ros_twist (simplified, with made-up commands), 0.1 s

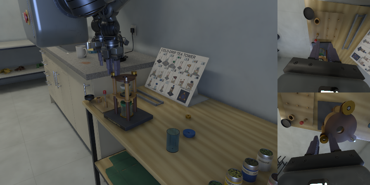R 250 35 1010, 0 0 -100, 38 -92 0, 34. L 294 236 1006, -1 -17 -98, 100 -9 0, 28. Base. Camera -192 -880 1312, 50 78 -38, 84 -55 -2

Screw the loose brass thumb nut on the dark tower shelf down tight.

right_twist: {linear: {x: 0.000, y: 0.000, z: 0.000}, angular: {x: 0.00, y: -0.01, z: 2.10}}
right_gripper: {position: 0.034}
left_twist: {linear: {x: 0.000, y: 0.000, z: 0.000}, angular: {x: 0.00, y: 0.00, z: 0.00}}
left_gripper: {position: 0.028}
cmd_vel: {linear: {x: 0.000, y: 0.000}, angular: {z: 0.00}}
